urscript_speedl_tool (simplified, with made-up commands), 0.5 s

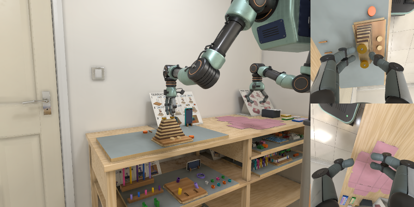R 684 135 1228, 0 100 0, -76 0 64, 35, tips 0 -26 130, 12 26 131, -12 25 131. L 88 158 1025, -1 100 0, 28 0 -96, 31, tips 0 24 145, 12 -24 146, -12 -23 146. Base. Camera 326, 0 10 99, 100 2 0

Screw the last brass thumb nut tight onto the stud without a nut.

right: speedl(in_tool([0.000, 0.000, 0.000, 0.00, 0.00, 0.00]), a=5)
right: rq_move(185)
right: set_thumb([0.000, 0.000, 0.000])
right: set_index([0.000, 0.000, 0.000])
right: set_middle([0.000, 0.000, 0.000])
left: speedl(in_tool([0.011, -0.003, 0.001, 0.01, 0.00, 0.01]), a=5)
left: rq_move(189)
left: set_thumb([0.000, 0.000, 0.000])
left: set_index([0.000, 0.000, 0.000])
left: set_middle([0.000, 0.000, 0.000])
set_base([0.000, 0.000, 0.000])
